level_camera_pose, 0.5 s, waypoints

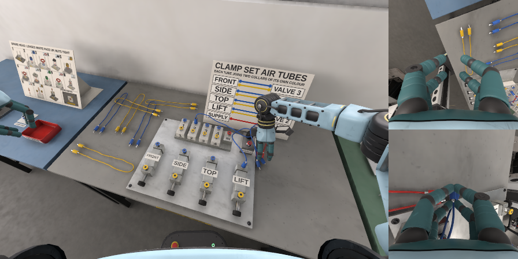R 290 559 298, 12 86 -49, -32 -43 -84, 0, tips 19 -4 132, 19 7 133, -19 7 133, -19 -6 133. L -552 376 304, 12 99 -8, 55 0 83, 25, tips 19 20 131, 19 -20 131, -19 -20 131, -19 20 131. Base. Head -1 52. Camera 611, 0 79 62, 100 0 0
R573640325512586451468457416000t500500500i500500500m500500500r500500500 L362594326512599492555500583025t500500500i500500500m500500500r500500500 B500500500 E500500

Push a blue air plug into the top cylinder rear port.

R572635324512586451468457416000t500514493i500480489m500480489r500521489 Li500500501m500500501r500500501
